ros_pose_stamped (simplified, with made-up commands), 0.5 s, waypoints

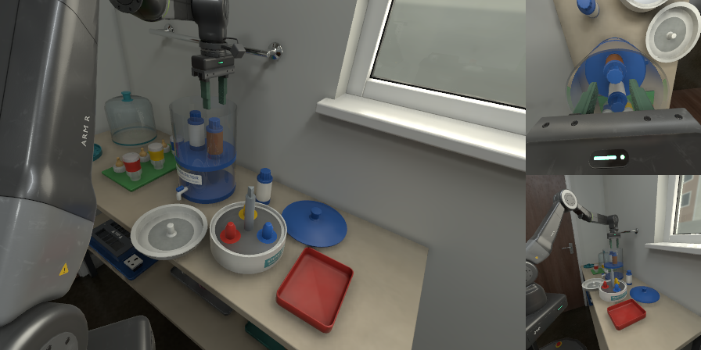R 392 546 1050, 0 0 -100, -84 -54 0, 50. Base. Camera 230 -166 1297, 35 76 -55, 93 -37 8
pose: {position: {x: 0.3920, y: 0.5455, z: 1.0499}, orientation: {x: 0.877, y: -0.481, z: 0.000, w: 0.001}}
gripper: {position: 0.0498}
base: {forward: 0.0000, left: 0.0000, turn_left: 0.000}

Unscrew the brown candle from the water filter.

pose: {position: {x: 0.3887, y: 0.5441, z: 0.9916}, orientation: {x: 0.877, y: -0.481, z: 0.002, w: -0.002}}
base: {forward: -0.0001, left: 0.0000, turn_left: 0.000}
